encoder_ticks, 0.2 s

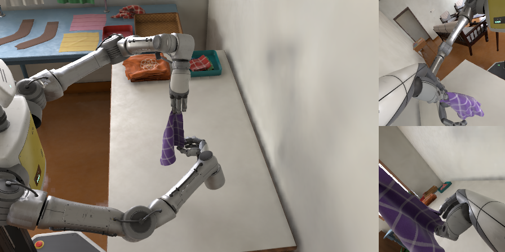R joints 66 19 -48 59 131 -61 4, 652 140 172, -73 63 -28, 65 76 0, 26, tips 15 30 134, 25 72 136, 6 72 136, -11 72 131. L joints 84 55 -46 92 121 -87 -36, 624 131 372, 0 0 -100, 16 99 0, 0, tips 18 -46 135, 22 -58 137, 6 -53 135, -11 -51 131. Torso joints 673. Base. Camera 498 -952 1288, 12 73 -68, 99 -14 2
2800,2269,1500,2714,3541,1355,2098,26,15,30,134,25,72,136,6,72,136,-11,72,131,3001,2672,1529,3097,3421,1057,1633,0,18,-46,135,22,-58,137,6,-53,135,-11,-51,131,673,0,0,2048

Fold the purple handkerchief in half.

2800,2270,1501,2714,3541,1354,2098,26,15,30,134,25,72,136,6,72,136,-11,72,131,3001,2672,1529,3097,3421,1057,1633,0,21,-73,124,21,-40,130,6,-46,131,-11,-51,131,673,0,0,2048
